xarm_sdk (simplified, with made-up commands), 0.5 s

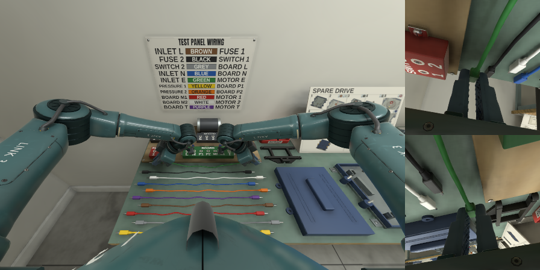R 456 -224 42, 1 -68 -74, 100 0 1, 10. L 453 197 42, -1 68 -73, -100 -1 0, 10. Base. Head 0 43. Camera 112 0 512, 73 0 -68, 0 -100 0
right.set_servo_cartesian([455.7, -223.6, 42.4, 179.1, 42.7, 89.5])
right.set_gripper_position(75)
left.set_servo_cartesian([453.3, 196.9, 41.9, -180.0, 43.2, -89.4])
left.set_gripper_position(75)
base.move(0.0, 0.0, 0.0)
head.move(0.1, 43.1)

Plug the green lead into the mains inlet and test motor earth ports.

right.set_servo_cartesian([493.9, -188.0, 97.8, 177.4, 23.6, 85.8])
right.set_gripper_position(0)
left.set_servo_cartesian([481.9, 192.0, 97.2, -178.0, 23.8, -85.8])
left.set_gripper_position(0)
base.move(0.1, 0.0, 0.0)
head.move(0.0, 43.1)
